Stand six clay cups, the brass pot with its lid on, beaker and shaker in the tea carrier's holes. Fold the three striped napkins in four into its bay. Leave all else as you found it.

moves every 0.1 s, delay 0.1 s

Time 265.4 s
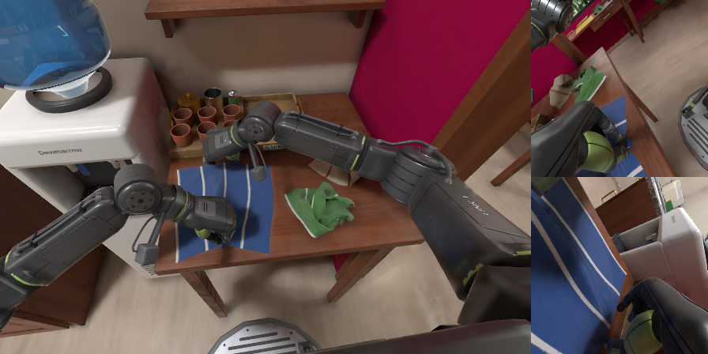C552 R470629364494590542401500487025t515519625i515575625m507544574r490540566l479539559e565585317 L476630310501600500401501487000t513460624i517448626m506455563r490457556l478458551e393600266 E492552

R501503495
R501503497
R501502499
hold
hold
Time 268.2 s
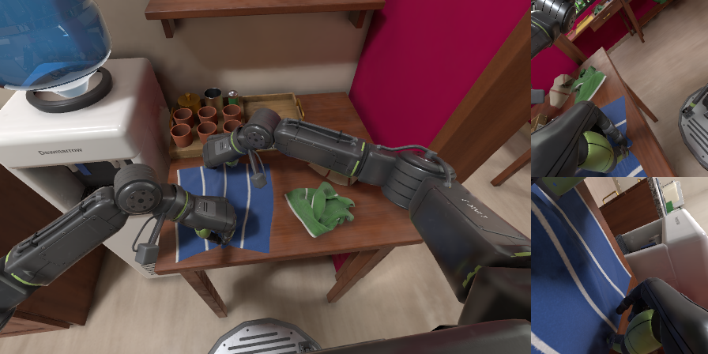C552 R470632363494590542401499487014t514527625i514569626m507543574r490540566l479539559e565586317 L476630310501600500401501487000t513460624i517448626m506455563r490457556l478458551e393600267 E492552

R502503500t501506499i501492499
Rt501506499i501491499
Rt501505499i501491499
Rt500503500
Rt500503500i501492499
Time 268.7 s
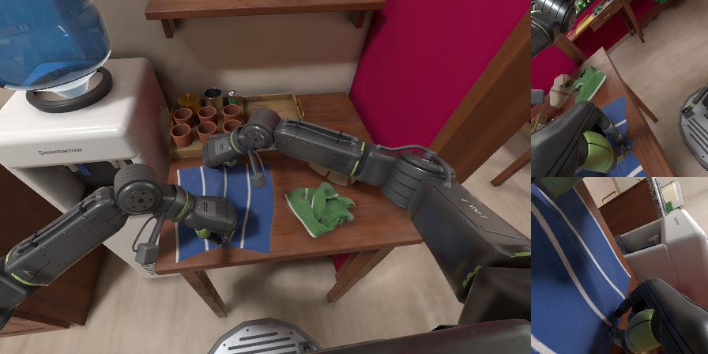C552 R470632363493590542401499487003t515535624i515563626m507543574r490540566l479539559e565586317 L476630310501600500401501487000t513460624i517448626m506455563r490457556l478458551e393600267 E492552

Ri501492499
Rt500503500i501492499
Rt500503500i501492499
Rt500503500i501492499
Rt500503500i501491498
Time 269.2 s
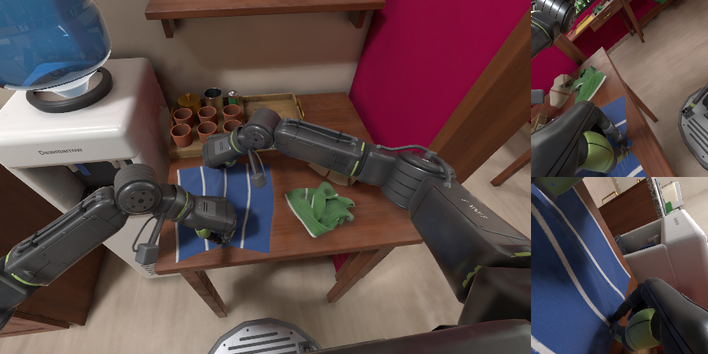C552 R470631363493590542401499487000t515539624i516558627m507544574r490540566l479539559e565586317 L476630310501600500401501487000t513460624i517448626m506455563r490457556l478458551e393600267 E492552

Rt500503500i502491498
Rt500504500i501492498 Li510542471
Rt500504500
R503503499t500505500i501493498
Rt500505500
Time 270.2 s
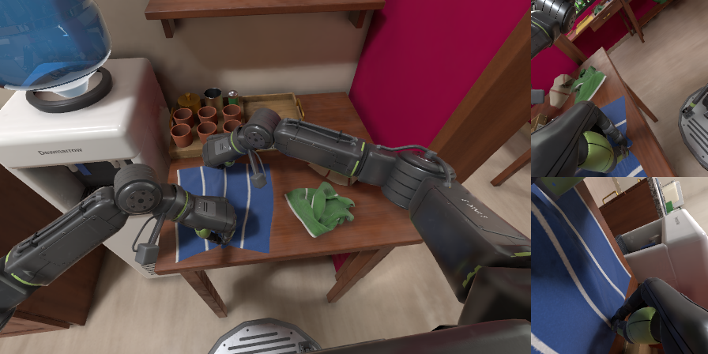C552 R470632363494590542401499487000t510546624i517551625m507544571r490540563l479539557e565586317 L476630310501600500401501487000t513460624i517448626m506455563r490457556l478458551e393600267 E492552

Rm500500497r500500497l501501498
Rt512534479i506474479m500500497r500500497l501501498
Rt512531480m500500497r500500497l500501498
Rt512531481m500500497l500500498
Rt512526481i505480484m500500497r500501497l500500498
Rt511519486i504486490m500500497l500501498
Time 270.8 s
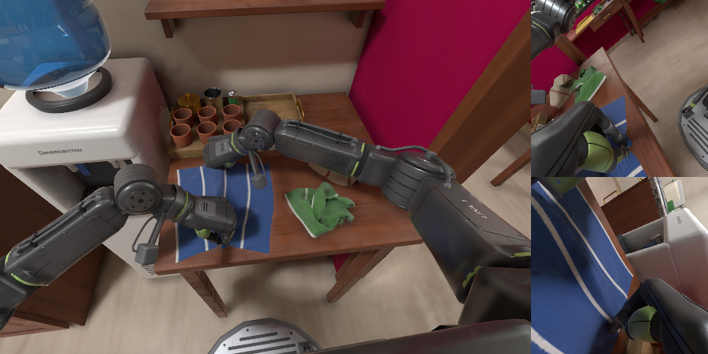C552 R470633362494591542401500487000t508557619i520534618m506548568r491540558l479540553e565587317 L476630310501600500401501487000t513460624i517448626m506455563r490457556l478458551e393600266 E492552

Rt509512491i503492495m500500497r499501497l500501498
R501497499t507503498i501500500m500500497l500501498
R501495499t506495502i501507504r500501498l500501498
R500492500499500500500t506494502i501508504r500500499l500500499
R500491499497500500500t505489504i500513505m500499501r500498502l501499503
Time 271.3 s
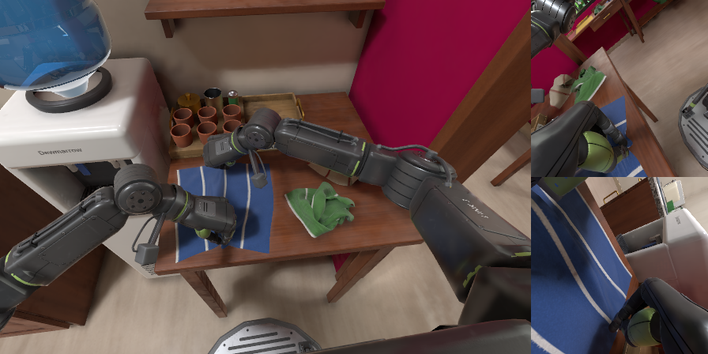C552 R471631362494591542401500487000t509554617i520538621m506549565r490542555l478542550e565586317 L476630310500600500401501487000t513460624i517448626m506455563r490457556l478458551e393600266 E492552

R501491499496500500500t504481506i499521506m500498505r500499506l501498507
R501494499494500499500t503479505i498522505m500496508r500499509l501498508
R500495500493500499500t503480504i498520504r500500507
R500497499493500499500t502490502i499510501m500498504l500499503
R501498499493500499500t502494501i499506500m500499502r500500502
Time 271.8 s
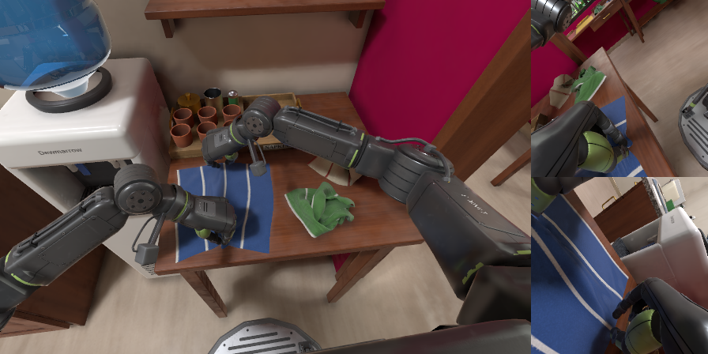C552 R471629362496595531401500487008t512530623i518563626m506544573r490540565l479539559e563584318 L476630310501600500401501487000t513460624i517448626m506455563r490457556l478458551e393600266 E492552

R501498499493500499500l500500501
R501497499493500499500t501496500i498504499
R500497499493500499500
R500498499493500499500t501496501i499504500
R501498499493500499500
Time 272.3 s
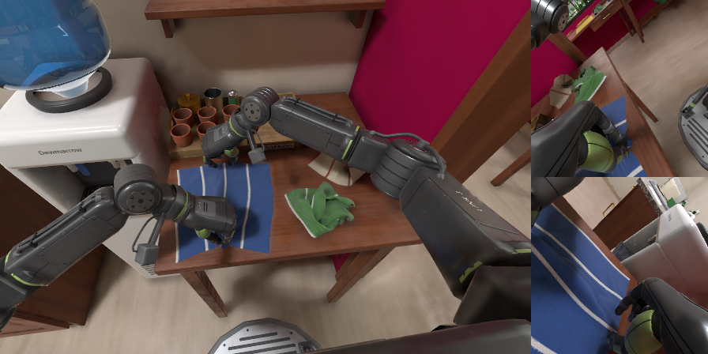C552 R471628361498598518401500487016t514525624i516568626m506544574r490540566l479539560e559582319 L476630310501600500401501487000t513460624i517448626m506455563r490457556l478458551e393600266 E492552

R501498499493500500500t500496500i499505500
R501498499493500500500t500497500
R501498499493500499500t500495500i499505500
R500498499494500499500
R500499499494500499500t501497500i500503500 Li510542471
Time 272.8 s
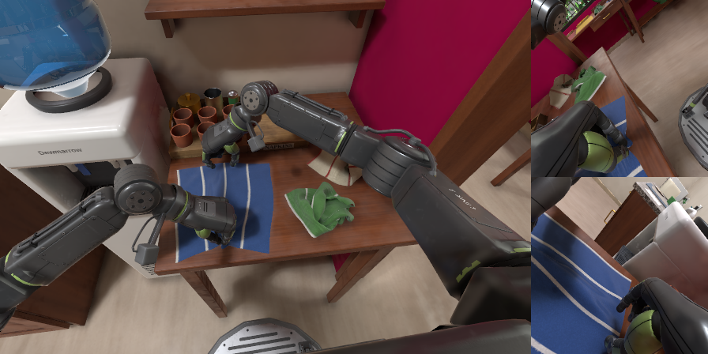C552 R471628361499600506401500487025t514519624i515575626m506544574r490540566l479539560e555581320 L476630310501600500401501487000t513460624i517448626m506455563r490457556l478458551e393600266 E492552

R501501499495500499500i500502500
R501503499497500500500
R501504499t500499500
R501504500499500500500
R501502500
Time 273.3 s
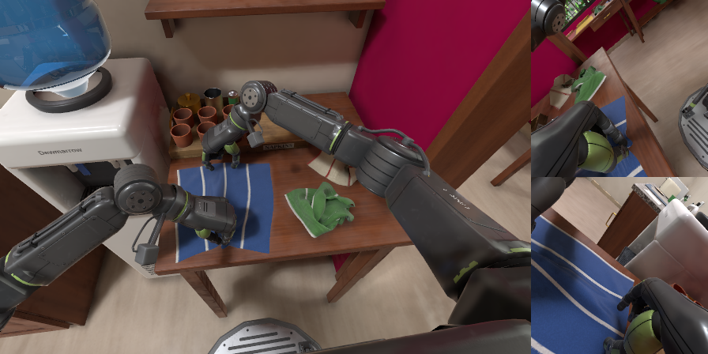C552 R471630360500600500401500487028t515518624i515577626m506544574r490540566l479539560e553581320 L476630310501600500401501487000t513460624i517448626m506455563r490457556l478458551e393600266 E492552

R500501499
R501500499i500499500
hold
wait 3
R501501499
R501502499
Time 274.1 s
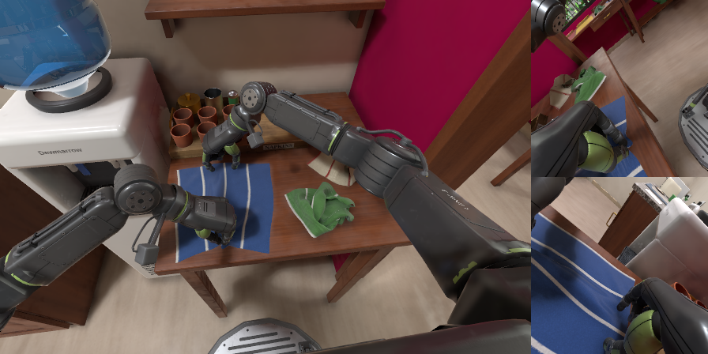C552 R471630360500600500401500487027t515518624i515576626m506544574r490540566l479539560e552582320 L476630310501600500401501487000t513460624i517448626m506455563r490457556l478458551e393600266 E492552

R501502499
R500501499
R500502499
R501502500
R501502500
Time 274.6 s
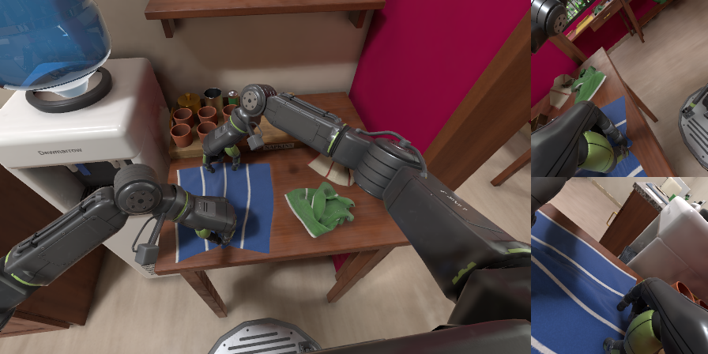C552 R471632360500600500401500487027t515518624i515576626m506544574r490540566l479539560e552582319 L476630310501600500401501487000t513460624i517448626m506455563r490457556l478458551e393600266 E492552

hold
hold
R501502499i499500499
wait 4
R501502499500500498500i500500501
R501502499501500497500
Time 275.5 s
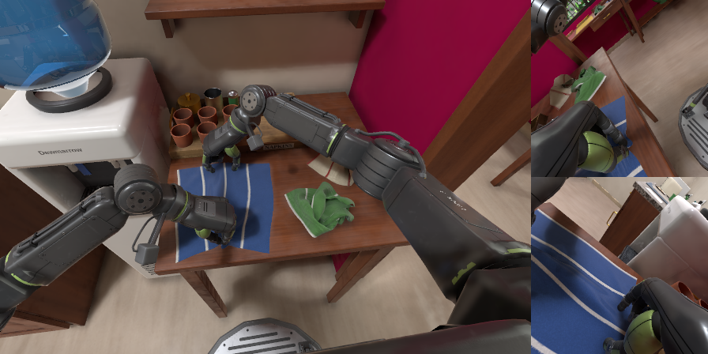C552 R471632361500600500401500487027t515517624i515576625m506544574r490540566l479539560e551582320 L476630310501600500401501487000t513460624i517448626m506455563r490457556l478458551e393600267 E492552

R501503499501500497500
hold
Ri500501500
hold
Ri500502500
R502503499
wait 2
R502503499500500500500
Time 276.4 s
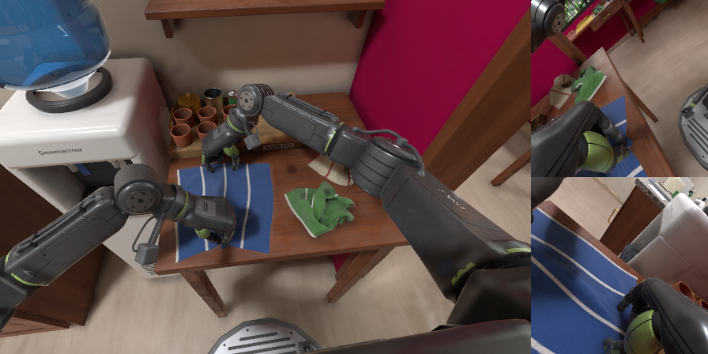C552 R470632361502600501401503487027t515517624i515576625m506544574r490540566l479539560e551581320 L476630310501600500401501487000t513460624i517448626m506455563r490457556l478458551e393600267 E492552

R502503499500500501500
R502503499500500501500i500502501
hold
Rt500512500i500489500 Li510542471
Ri500488500
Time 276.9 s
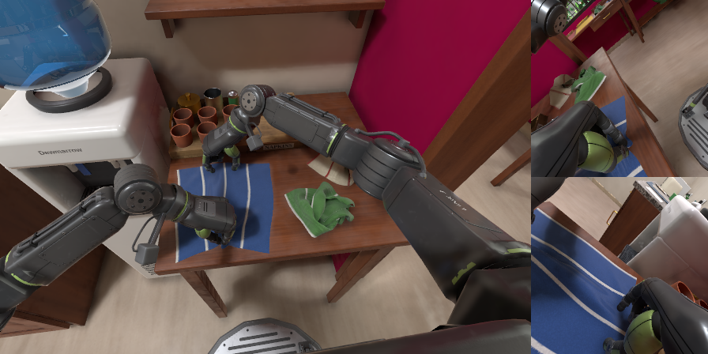C552 R471632361500600501401500487027t515518624i515575626m506544574r490540566l479539560e552582320 L476630310500600500401500487000t513460624i517448626m506455563r490457556l478458551e393600267 E492552

Rt500505500i500493500
R503504500t502515496i503480495m500500499r500501499l500500499 Lt508457474
Rt503531488i506465486m500500497r500500497l500500497
Rt505540480i508458477m500500497l501500497 Lt512462477
Rt503528485i505473484m500500497r500500497 Lt511477486i504517487
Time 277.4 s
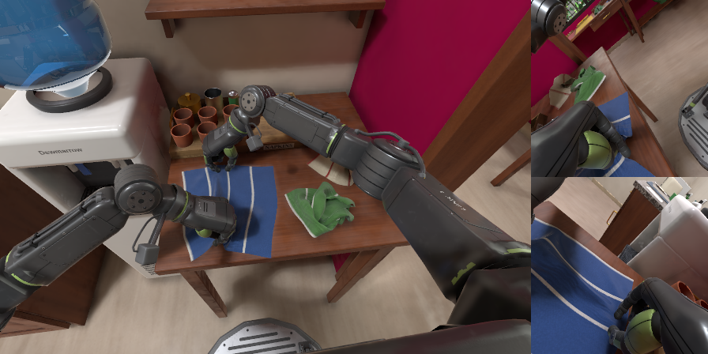C552 R471632361501600500401501487000t516539621i517554622m506544572r490540564l479539558e552582319 L476631310500600500401500487000t509441615i522474612m506454562r490457556l478458551e393601266 E492552

Rt503524489i505477488m500500497r500500497l501501497 Lt510481489i501507495
R501501499t502519492i504481491m500500497 Lt510480488i502509492
R501502499t501514495i502486494m500500497r500500497l500500498 Lt510481488i503512489
Rt501508498i502491497m500500497r500501497l500500498 Lt509481488
Rt500504499i501494499m500500497l500500498 Li502509492
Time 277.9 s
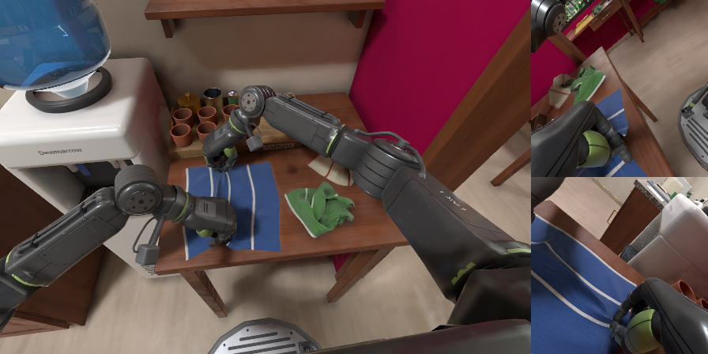C552 R471632361501600501401501487000t516540621i517554623m506544568r490540559l479540554e552582319 L476631310500600500401500487000t511439615i522476611m506453563r490457556l478458551e393601266 E492552

R500503499t499501500i500497500m500500497r500501498l500501498
Rt500500501i500499501m500500497 Lm501502500
Rt499499501i499502501m500501499r499502499l500501499
Rt499499501m500500501r499501501l500500501
Rm500500503r500500503l500500502
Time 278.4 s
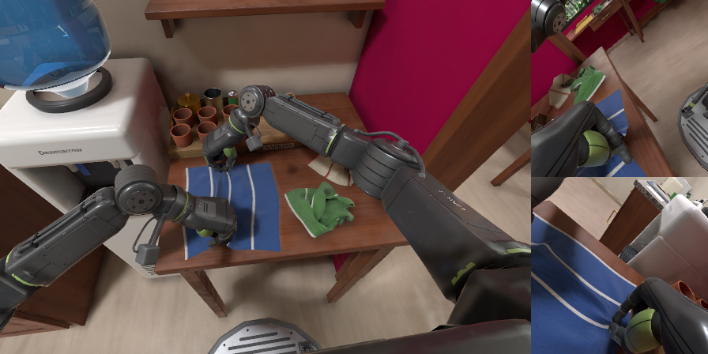C552 R470632361501600501401501487000t516538623i517553623m506545564r490542557l478541552e551582320 L476631310500600500401500487000t512439615i522476611m506452563r490457556l478458551e393601266 E492552

Rt499498501i499503501m500499504l500499503
Rt499497501m500500504r500499503l501499503
Rt499501500i500499500m500500503r500499503
Rt500508498i501493498m500500501r500500501
Rt501515495i503487495m500500498r500501498l500501498
Rt501515494i503486494m500500497r500500497
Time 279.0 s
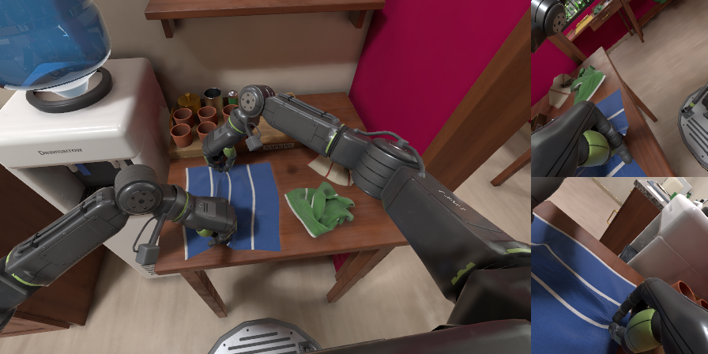C552 R470632361501600501401501487000t516538623i517553624m506544569r490541561l479540556e551582320 L476631310500600500401500487000t512439615i522476611m506452564r490457556l478458551e393601267 E492552

Rt501516494i502485494m500500497r500500497
Rm500500497r500501497l500501498
R502504498m500500497l500501498
Rl500501498
Rt501517493i503485493m500501498r499501499
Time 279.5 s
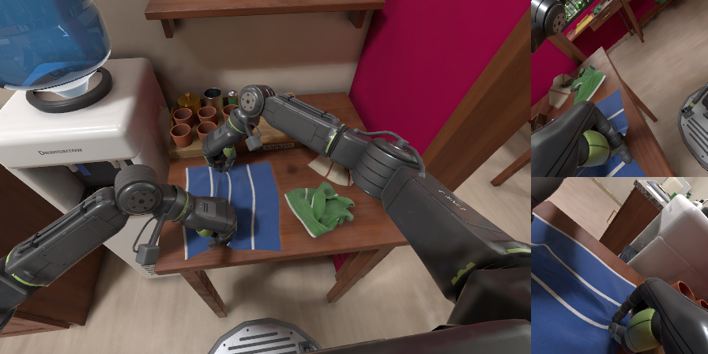C552 R470632361501600501401501487000t516538623i517553624m506544564r490542557l478542552e551582320 L476631310500600500401500487000t512439615i522476611m506452564r490457556l478458551e393601267 E492552

R502503499
R502502499 L500498500
R502500498 L500495499
R502496498 L500492499
R501492498 L500489499
R501487499500500501500 L500487499
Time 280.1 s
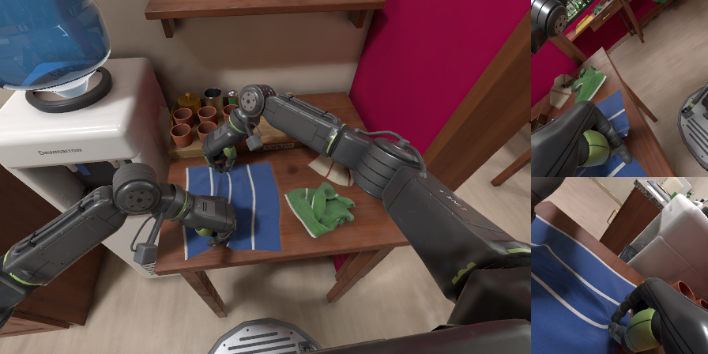C552 R471631360501600500401501487000t517538623i518553624m506545563r490543556l478542551e552582319 L476629310500600500401500487000t512439615i522476611m506452564r490457556l478458551e393600267 E492552

R501486499 L500487499
R501486499 L500487499t506487493i501503498m500501499r500499498l500499499
R501488499499500500500 L500488500t504495497i500496503m500499498l500499498
R501489499 L500489500t503501501i499490507m500499498r500499498
R501491499 L500491499t503509504i499484510m500499498r499499498l500499498
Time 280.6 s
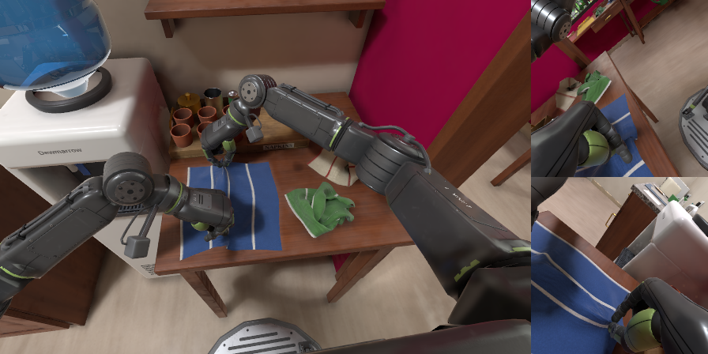C552 R471625360501600499401500487000t517538623i518553624m506545563r490543556l478542551e553579320 L475622310500600500401500487000t511440616i521473614m506451564r490456554l478457549e393597269 E492552

R501493499 L500494499t502516506i498478511m500500498l500499499
L500496499t502515505i499481509m500503500r500501502l501501502
Lt502513505m500504501r500501504l501502504
Li501490504m500504503r500502505l501502505
Lt503506502m500502503r500501504
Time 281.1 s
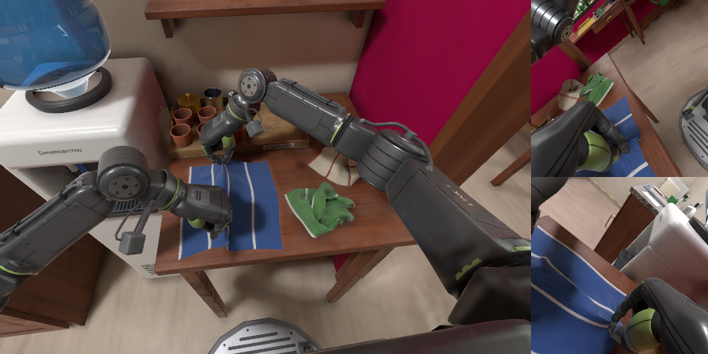C552 R471623360501600499401500487000t517538623i518553624m506545563r490543556l478542551e553579321 L475621310500600500401500487000t509451620i520460622m506454564r490457556l478458551e392597269 E492552

Lm500501503l501501502
Lt503504501i501494502
L502500500r500500501l501500501
Lt502505502i502493503m500500501r500501501
L503501500t502508502i502489504m500501503r500500502l500500502
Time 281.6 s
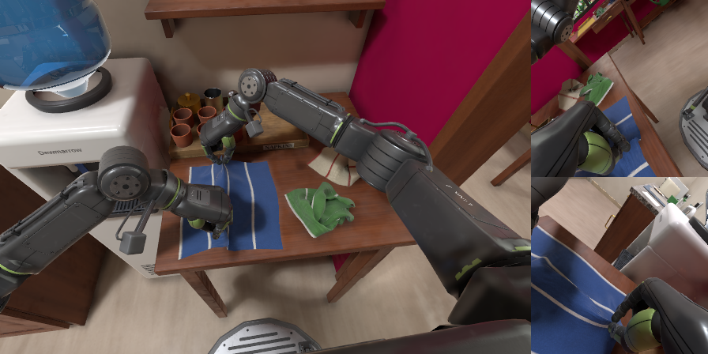C552 R471623360501600499401500487000t517538623i518553624m506545563r490543556l478542551e553579321 L475621310500600500401500487000t509453620i520457623m506456567r490458560l479459554e393597270 E492552

L503501500t502514502i501483505m500500505r500500502l500500503
L503502500t502513502i500483504m500500506r500500502
L503502501t501511501i497487501r500500502l500500502
L504503501t502505501i497490500r500500502
L504502500t502505501i497492499r500500502l500501501
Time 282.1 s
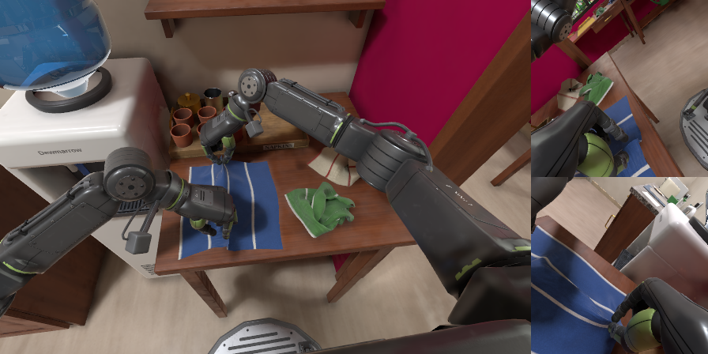C552 R471623360501600499401500487000t517538623i518553624m506545563r490543556l478542551e553579321 L477622311500600500401500487008t512470622i519438628m506456574r490459563l478460558e394598270 E492552

L504502500i498495498
L504502501t501504501i498495499r500501501l500501501
L504503501t501503501r500501501
L503502500t501504501i499496500l501500501
L503502500
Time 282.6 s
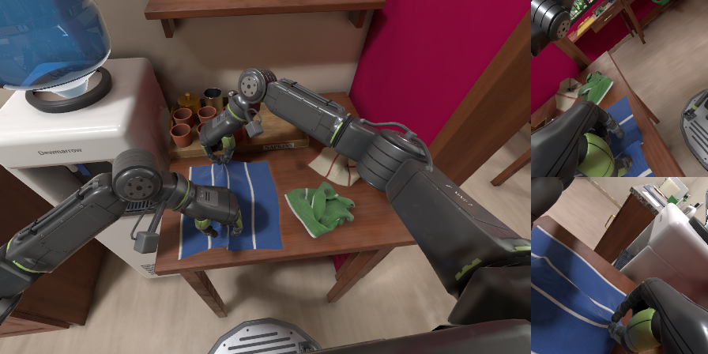C552 R471623360501600499401500487000t517538623i518553624m506545563r490543556l478542551e553579320 L478624311500600500401500487016t514475624i516431626m506456574r490460565l478461559e395599271 E492552

L504502501t501505500i499495499r500500501
L504502501i499496500
L504502501t501505500i499495500
L503503500t500503500
L503504500t500503500i499497500
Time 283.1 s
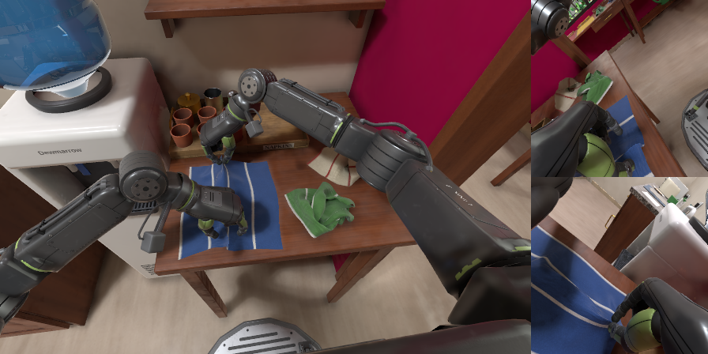C552 R471623360501600499401500487000t517538623i518553624m506545563r490543556l478542551e553579320 L480626312500600500401500487026t515481624i515425626m506456574r490460566l479461560e397600271 E492552

L502505500
L502505500t500501500
L501505499
L501505499
L500503499
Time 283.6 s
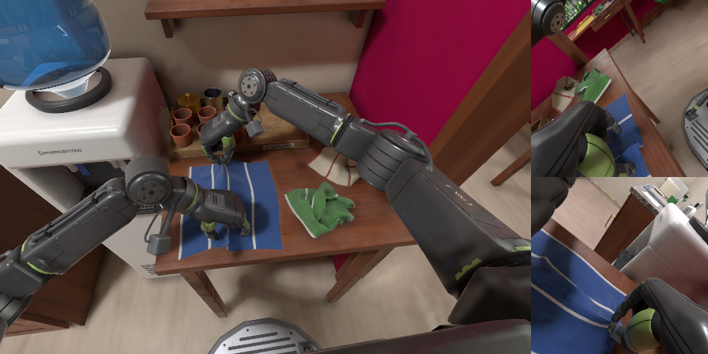C552 R471623360501600499401500487000t517538623i518553624m506545563r490543556l478542551e553579321 L481629312500600500401500487028t515483624i515423626m506456574r490460566l479461560e397601271 E492552

L500501499
hold
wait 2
L501500500
L501501500
L501502499
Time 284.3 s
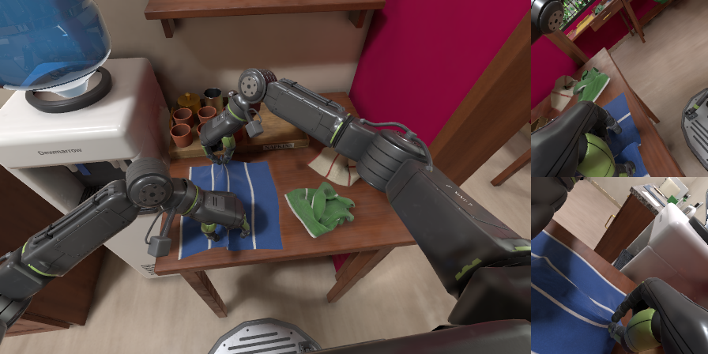C552 R471623360501600499401500487000t517538623i518553624m506545563r490543556l478542551e553579321 L480630312500600500401500487028t515483624i515423626m506456574r490460566l479461560e397601270 E492552

L501502499
L500502499
L500503499i500501499
hold
L500503499500500501500
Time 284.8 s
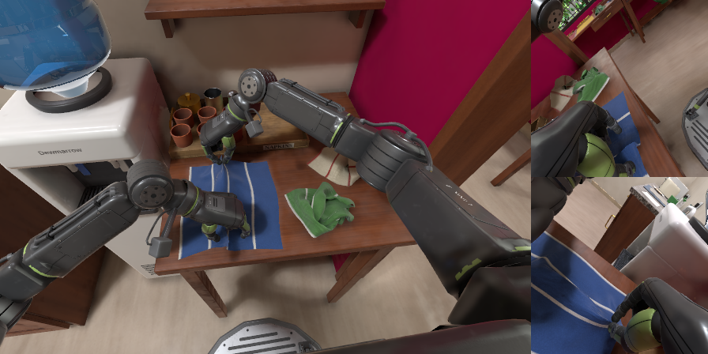C552 R471623360501600499401500487000t517538623i518553624m506545563r490543556l478542551e553579321 L481631313501600500401501487028t515483624i515424626m506456574r490460566l479461560e397601270 E492552

hold
hold
L500502499t500489500i500512500
hold
Lt500489500i500512500
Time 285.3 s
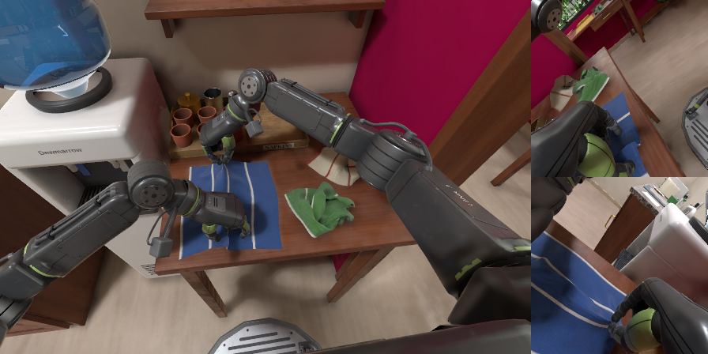C552 R471623360501600499401500487000t517538623i518553624m506545563r490543556l478542551e553579321 L481630313501600501401501487018t515476624i515430626m506456574r490460566l479461560e397601270 E492552

Lt501493499i501509498r500500499
Lt502477492i504525491m500500497r500500497l500500498
Lt505463483i508536481
Lt505465482i507532482m500500497r500500497l501500497
R501498499 L501500499t504472486i505525486m500500497r500500497
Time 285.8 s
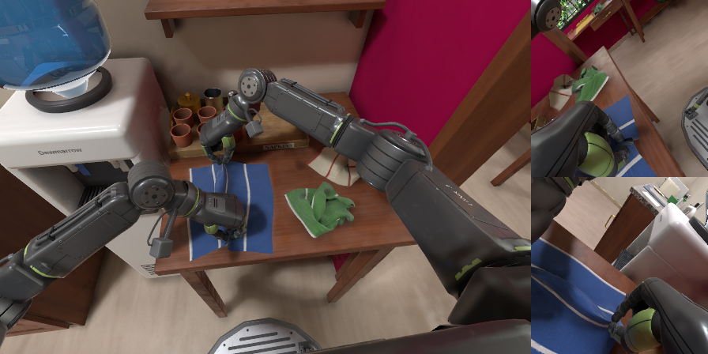C552 R471623360501600499401500487000t517538623i518553624m506545563r490543556l478542551e553579321 L480631312500600500401500487000t516461621i517447621m506456571r490460563l479461557e397602270 E492552

L501501499t504475488i505523488m500500497r500500497l501500498
Lt503479491i504519491m500500497r500500497l500500498
Lt501486495i502513495m500500497r500500497l500500498
Lt501491498i501508498m500500497l500500498
Lt501495499i501504499m500500497r500499497l500499498
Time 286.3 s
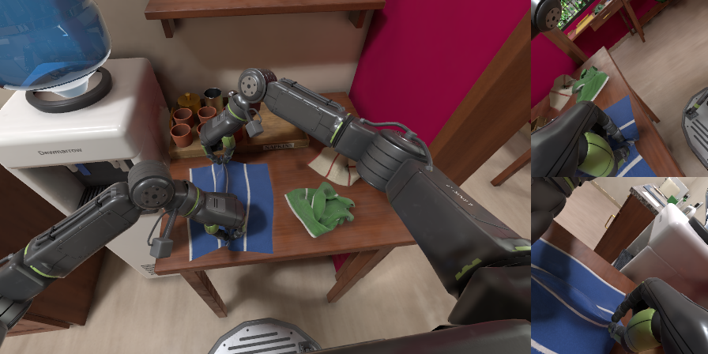C552 R471623360501600499401500487000t517538623i518553624m506545563r490543556l478542551e553579321 L481631313500600500401500487000t515462622i517447623m506456567r490460559l479460554e397602270 E492552

Lt501490497i501509497m500500497l500499498
Lt501486495i502512495m500500497
Li502513495m500499498r499499499l500499499
Ll500499499
Lt502485495r499499499
Lr500498499
hold
